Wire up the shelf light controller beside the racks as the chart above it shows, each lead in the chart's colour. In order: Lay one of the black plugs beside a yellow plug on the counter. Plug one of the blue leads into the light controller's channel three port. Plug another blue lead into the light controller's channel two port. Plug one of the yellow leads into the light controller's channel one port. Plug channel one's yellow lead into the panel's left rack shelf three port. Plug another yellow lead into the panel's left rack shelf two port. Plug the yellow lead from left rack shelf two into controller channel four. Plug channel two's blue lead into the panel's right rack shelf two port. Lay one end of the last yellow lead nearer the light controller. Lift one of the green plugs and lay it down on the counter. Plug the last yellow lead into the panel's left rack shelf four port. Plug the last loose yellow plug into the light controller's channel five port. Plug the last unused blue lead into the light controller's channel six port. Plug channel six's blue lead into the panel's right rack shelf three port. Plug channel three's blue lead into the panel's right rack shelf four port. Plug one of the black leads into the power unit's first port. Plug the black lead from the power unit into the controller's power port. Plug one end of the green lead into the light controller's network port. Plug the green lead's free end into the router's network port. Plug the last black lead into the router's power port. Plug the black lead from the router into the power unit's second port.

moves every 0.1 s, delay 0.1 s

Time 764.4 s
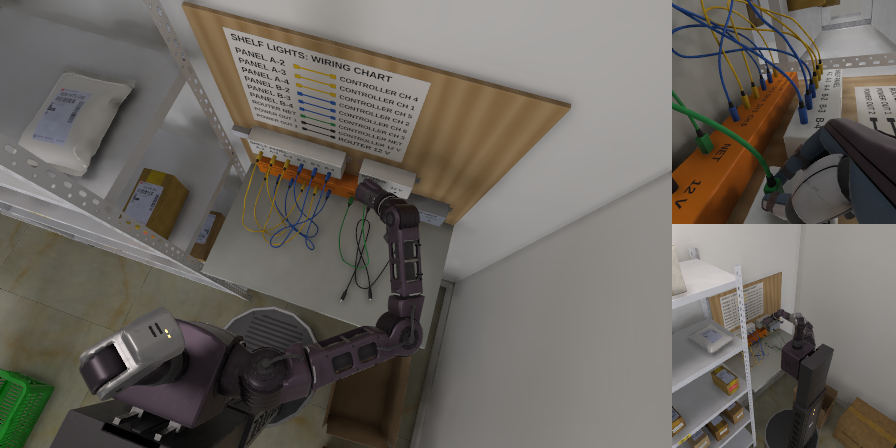C570 R524725355522576561407497537002t514529605i514550606m506538553r491536547l481535543e533710259

Rt501508498i500493498
Rt499500500i500499500r500500501
Rt500498500i500502500r500500501
Rt500497500i500504500
Rt500494499i499507499m500500502r500500501l500500501
Rm500499505r500499503l501498503
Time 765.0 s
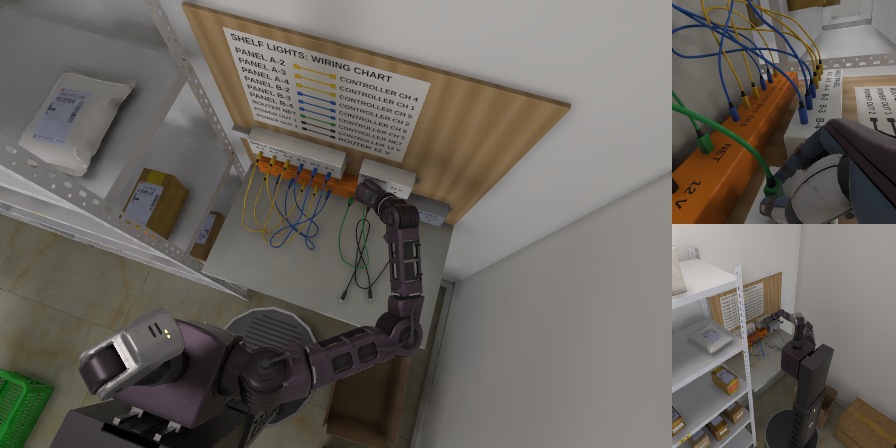C570 R524725355522576561407497537007t513526605i514553606m506538553r492536548l481535543e533710259

Ri499503500m499498506l501498504
Rm499499506r500498505l501498504
R498496498t499500500i500499500m500500504r500500503l500499504
R498491495m500500502r500500503l500500503
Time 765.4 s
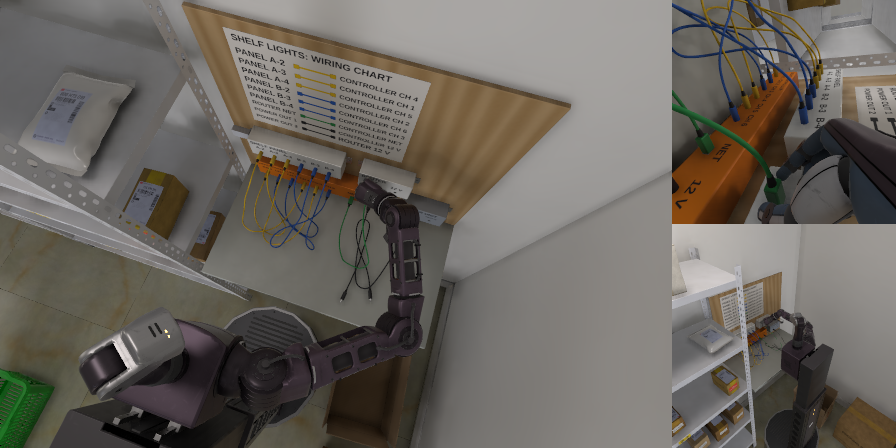C570 R524725355522576561407497537013t513521604i513558606m505536560r492535552l482533547e533710259

R496487489498500501500m500500502r500500502
R494486482495501502500
R494489483494501502500
R496494490r500499501
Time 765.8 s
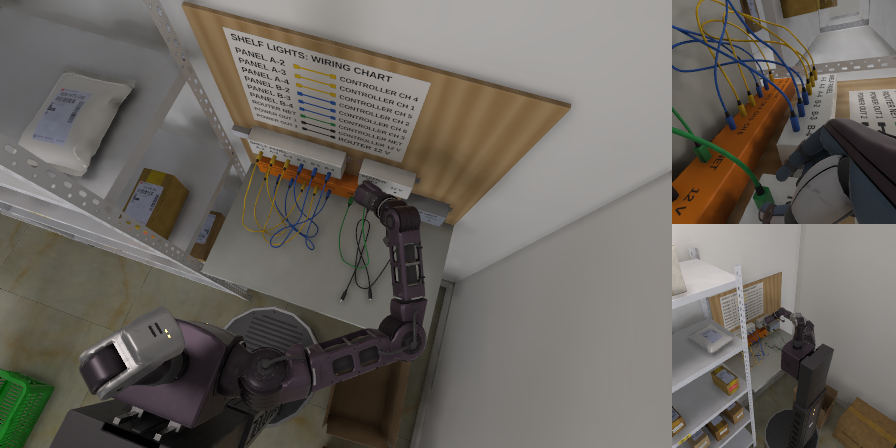C570 R522721350521579558407497538012t512522604i513557605m505536562r492535554l482533550e534707257

R498499497498500501500
hold
hold
hold
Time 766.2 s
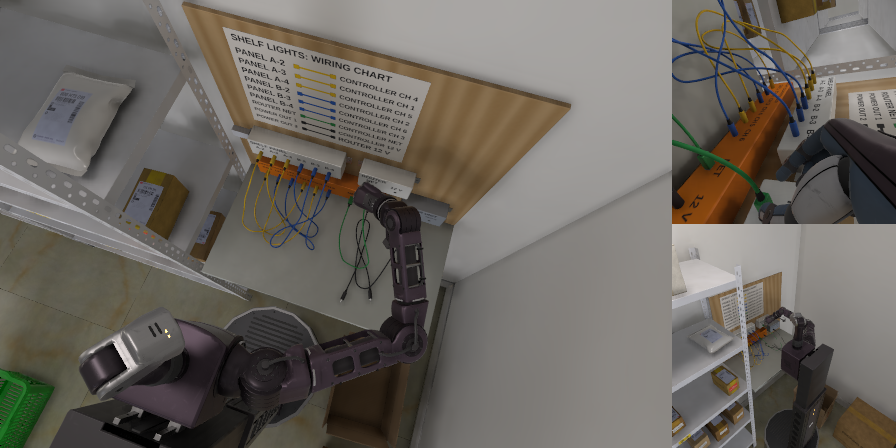C570 R522720349520580556408497538012t512522604i513557605m505536562r492534555l482533550e534706256

Rt500497501i499504501
Rt500487502i499515502
Rt500476501i500525500
Rt501473498i501526497
Rt501479497i501518496
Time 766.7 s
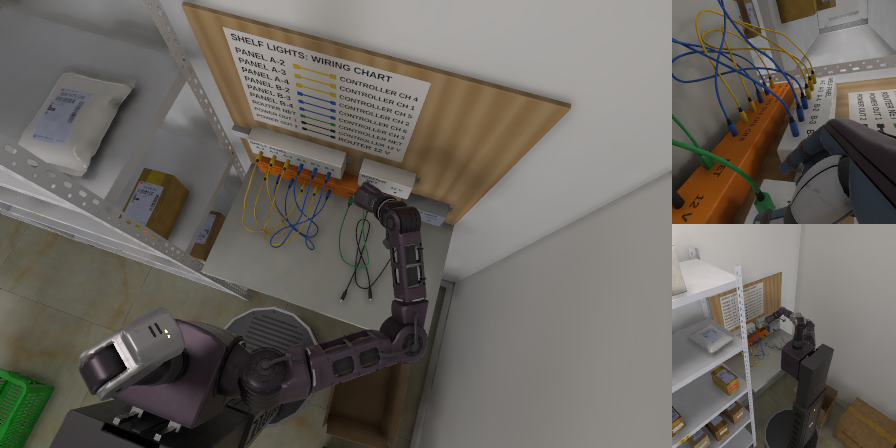C570 R522720349520580556408497538031t512510606i512571607m505536562r492534555l482533550e534706256

hold
Rt500495499i500503499
hold
hold
R493505478493500502500t500505501i500494501
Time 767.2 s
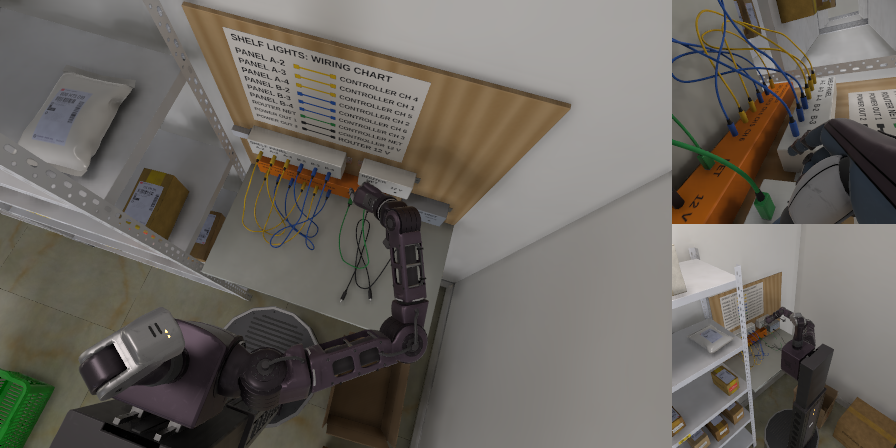C570 R522720349520580556407497538061t513489603i513589604m505536562r492534555l482533550e534706256

R487512457487501505500t500510499i500486495
R485521446484502506500t500513494i500484489
R486529448485502506500t500513488i500487487
R487537452486501506500t500511488i501490492
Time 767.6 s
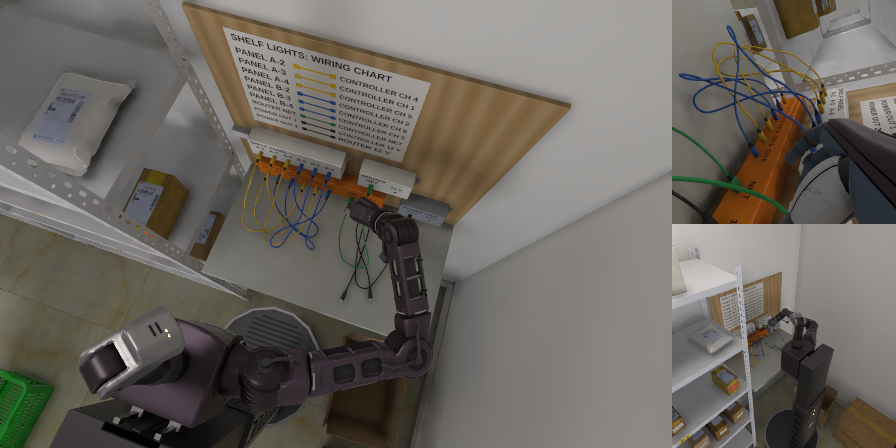C570 R518725335517588544408498540043t513499603i513574600m505536562r492534555l482533550e536705246

R488541455487501505500t500512492i501489497
R489544457487501505500t500511496i501490499
R490546458487501505500t501510499i501495500
R490547461487501505500t500503500i500496500
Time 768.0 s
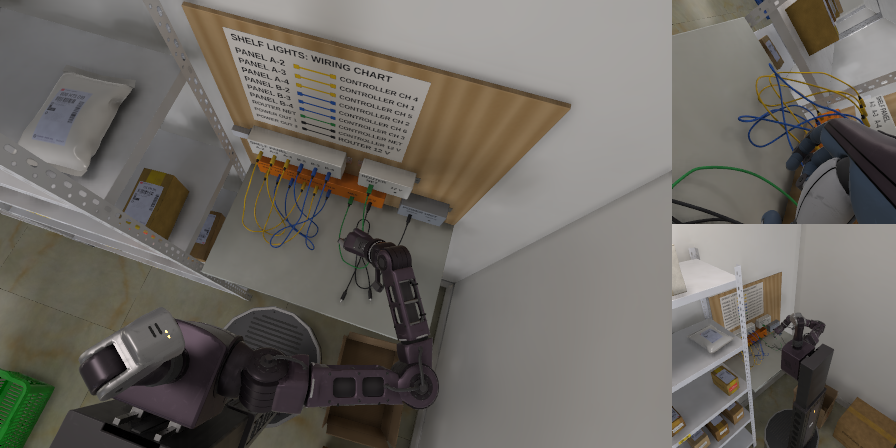C570 R513741317511595528409498542022t513514591i514561592m505536562r492534555l482533550e537703232

R490549463487501505500i500497500
R491551466485501506500t500499500
R493550470484501506500t500503500
R495540480485501505500t501505500
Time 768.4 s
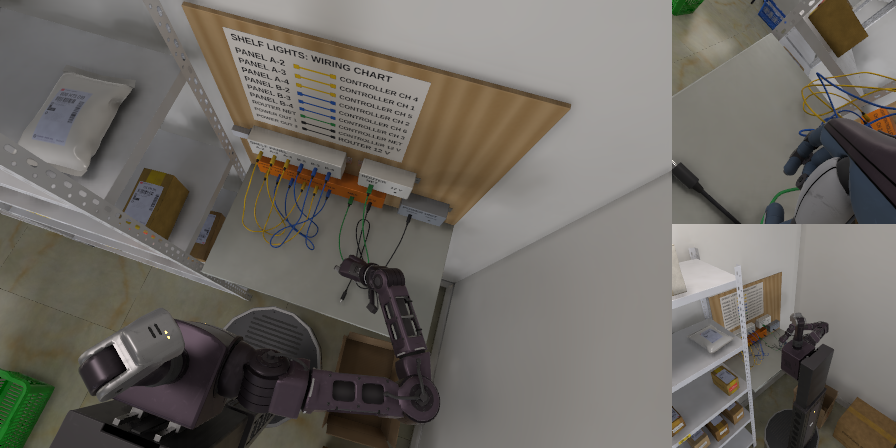C570 R509760301504599510410499544017t513517591i514557591m505536562r492534555l482533550e536702225

R497527489488501504500t501503499i501496499
R498513496493501502500t501502499i500500501
R498505499t500502499i500497499
Rt500501500i500502500
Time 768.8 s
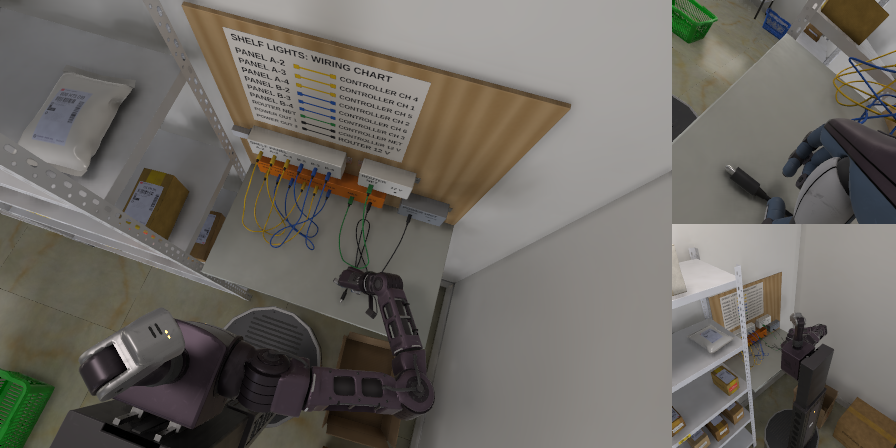C570 R508773295497600494411500545011t514521590i515555591m505536562r492534555l482533550e535708227

hold
hold
hold
hold
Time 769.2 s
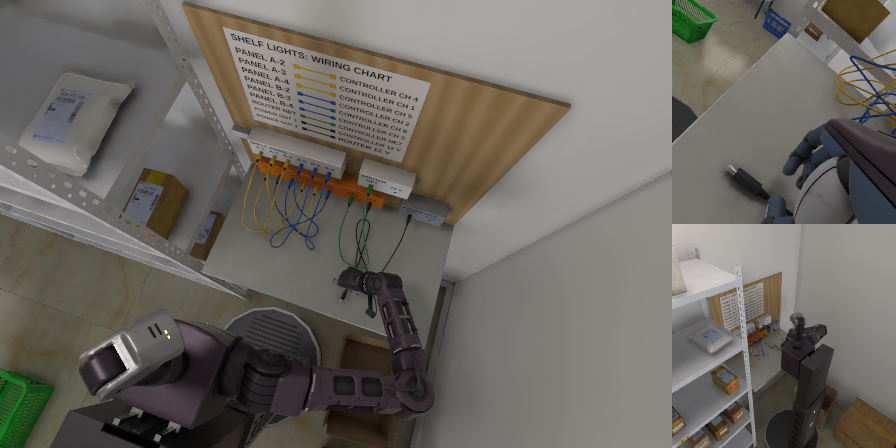C570 R508773295497600494411500545011t514523590i515557591m505536562r492534555l482533550e535708227

R500499501
hold
hold
R499500501
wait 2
R497503495500501500500t500502500i500499500
R494506491t501507498i501494498m500500499r500500499l500500499
